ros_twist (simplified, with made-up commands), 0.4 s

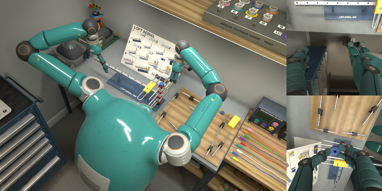R 496 29 227, 0 0 -100, -96 -26 0, 15, tips 0 -17 145, 12 16 146, -12 16 146. L 215 377 334, 0 0 -100, 0 -100 0, 126, tips 0 75 145, 12 -74 147, -12 -74 147. Base. Camera -361 -315 1186, 52 34 -78, 60 -80 6

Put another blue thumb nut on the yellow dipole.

right_twist: {linear: {x: -0.071, y: 0.196, z: 0.013}, angular: {x: -0.01, y: 0.00, z: 0.43}}
right_gripper: {position: 0.000}
right_thumb: {thumb_x: 0.000, thumb_y: 0.000, thumb_z: 0.000}
right_index: {index_x: 0.000, index_y: 0.000, index_z: 0.000}
right_middle: {middle_x: 0.000, middle_y: 0.000, middle_z: 0.000}
left_twist: {linear: {x: 0.000, y: 0.000, z: 0.000}, angular: {x: 0.00, y: 0.00, z: 0.00}}
left_gripper: {position: 0.126}
left_thumb: {thumb_x: 0.000, thumb_y: 0.000, thumb_z: 0.000}
left_index: {index_x: 0.000, index_y: 0.000, index_z: 0.000}
left_middle: {middle_x: 0.000, middle_y: 0.000, middle_z: 0.000}
cmd_vel: {linear: {x: 0.000, y: 0.000}, angular: {z: 0.000}}
